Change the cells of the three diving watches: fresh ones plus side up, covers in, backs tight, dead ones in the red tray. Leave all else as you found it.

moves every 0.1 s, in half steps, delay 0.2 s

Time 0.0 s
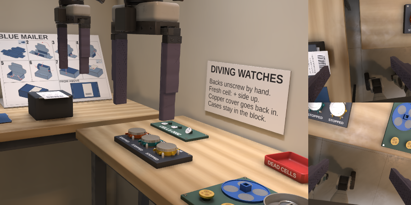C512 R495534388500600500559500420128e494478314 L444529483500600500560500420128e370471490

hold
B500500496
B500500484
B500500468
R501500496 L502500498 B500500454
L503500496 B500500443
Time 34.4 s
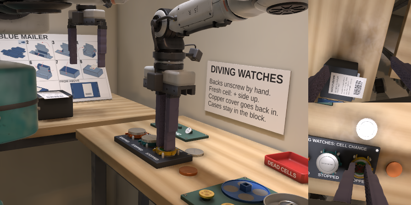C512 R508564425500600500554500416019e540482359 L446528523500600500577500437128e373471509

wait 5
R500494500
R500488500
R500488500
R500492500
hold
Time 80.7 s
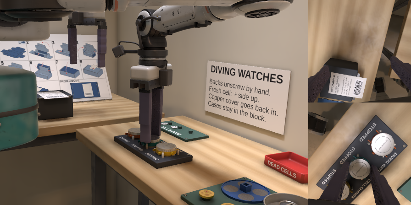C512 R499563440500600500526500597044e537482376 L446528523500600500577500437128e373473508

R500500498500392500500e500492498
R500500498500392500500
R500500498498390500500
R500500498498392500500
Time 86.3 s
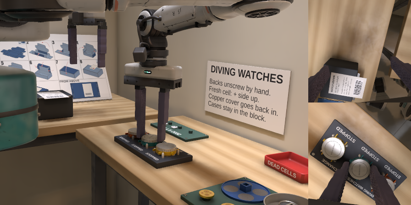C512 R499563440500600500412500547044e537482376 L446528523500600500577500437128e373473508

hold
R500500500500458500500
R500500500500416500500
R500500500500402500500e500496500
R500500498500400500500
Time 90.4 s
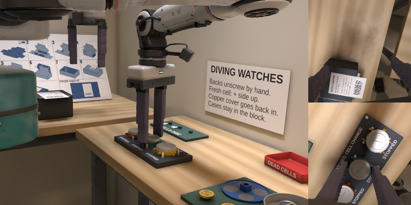C512 R500563439500600500426500432051e538482376 L446528523500600500577500437128e373472508

R500500500500602500500
R500500500500602500500
R500500500500602500500
R500500500500594500460e500498500
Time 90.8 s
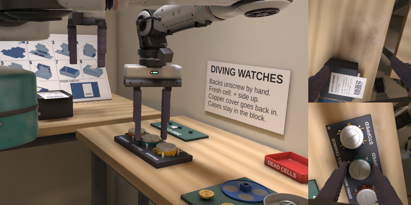C512 R499563439500600500400500504051e537482376 L446528523500600500578500437128e373473508

R500500500500558500460
R500500500500520498460
R500500500500502500460
R500500500500500500490
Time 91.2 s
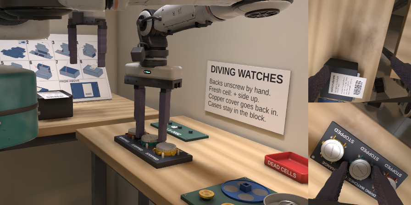C512 R499563440500600500417500555044e537482376 L446528523500600500577500437128e373472508

R500500500500500500490
R500500500500498500490
hold
hold
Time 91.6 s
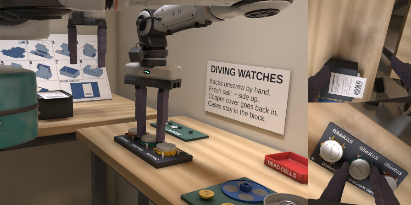C512 R499563440500600500417500556044e537482376 L446528523500600500577500437128e373472508

hold
hold
R500500500500458500500
R500500500500414500500
R500500500500400500500
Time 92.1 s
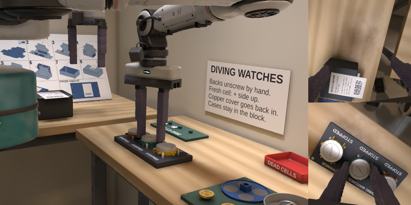C512 R499563440500600500410500544044e537482376 L446528523500600500577500437128e373472508

R500500498500398500500e500494498
R502500498500398500500
R502500498500398500500
R500500500498398500500
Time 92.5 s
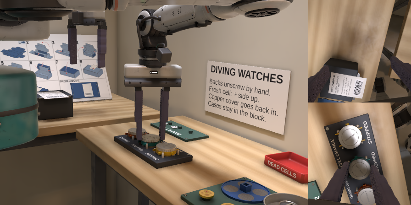C512 R499563440500600500405500469044e537482376 L446529523500600500578500437128e373473508

R500500500498398500500e499498504
R500500500500398500500
R500500498500398500500
R500500498500398500500e500496498
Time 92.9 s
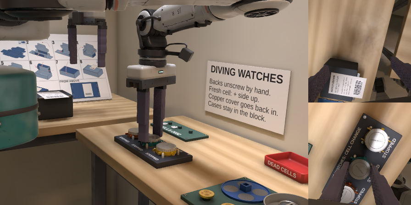C512 R499563440500600500454500411044e537482376 L446528523500600500577500437128e373472508

R500502498500398500500
R500502500498398500500
R500502500498398500500
R500502498500398500500e497496504
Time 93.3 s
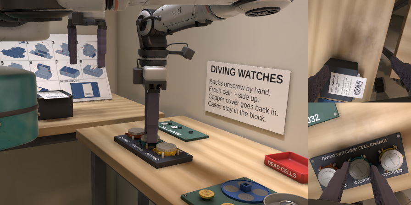C512 R499563440500600500530500405044e537482376 L446528523500600500578500437128e373473508

R500502498500398500500
R500502498498398500500
R500502498498398500500
R500502498500396500500
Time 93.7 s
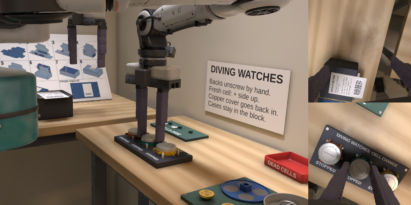C512 R499563440500600500588500453044e537481376 L446528523500600500577500437128e373473508

R500500498500404500500e500496500
R500496500500442500500
R500490500500480500500
R500482500
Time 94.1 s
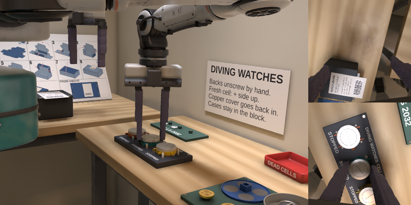C512 R499563439500600500599500515044e537481376 L446528523500600500577500437128e373472508

R500478500
R500484502
R500490502
hold
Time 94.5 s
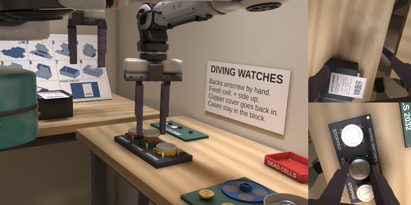C512 R499559439500600500599500516044e537480375 L446528523500600500577500437128e373472508

R500498500
hold
hold
R513496508500522500500
R528492517500546500500
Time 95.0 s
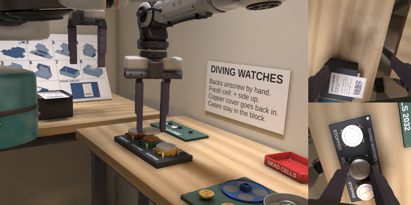C512 R499559439500600500599500516044e537479376 L446528523500600500577500437128e373472508

R542496527500572500500
R555504534500592498500e496498513
R557516534500600498500e495500515
R551526533500596498500
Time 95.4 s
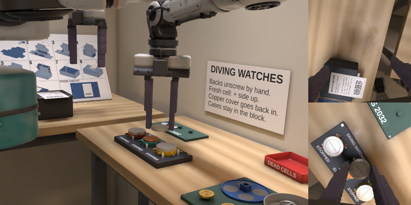C512 R508558445500600499594500465044e537479377 L446528523500600500577500437128e373472508

R535536522500578500500
R520542512502558500500
R510538504502532498500
R502530500
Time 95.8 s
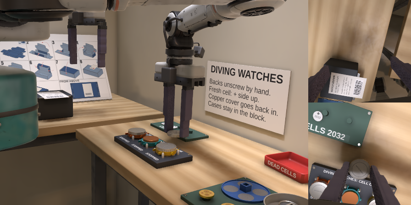C512 R516566450500600499557500418044e536483380 L446528523500600500578500437128e373473508

R500518502
R500510500500500500510
R500504500500500500508
hold
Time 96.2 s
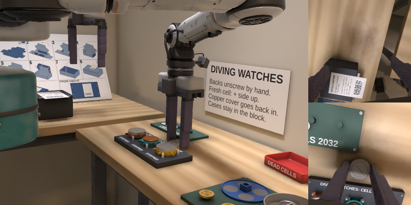C512 R517570450500600500553500415044e536485380 L446528523500600500577500437128e373473508

R500500500
hold
hold
hold
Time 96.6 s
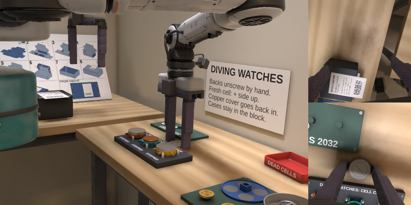C512 R517570450500600500553500415052e536485380 L446528523500600500577500437128e373473508

hold
R498474500
R493448495500500500494e503470492
R467438478e502460486
R441444464e503468484
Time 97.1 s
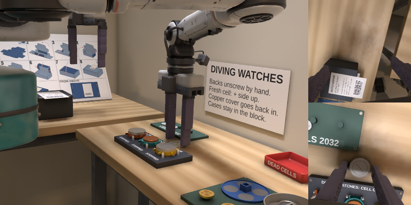C512 R516565450500600500553500416046e537482379 L446528523500600500577500437128e373472508

R432468456e502484486
R439488463
R456510472
R474516485
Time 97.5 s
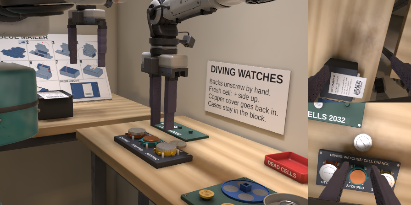C512 R503557442501600500554500416046e537477376 L446528523500600500577500437128e373472508

R487514494
R496508497
R500504500
hold
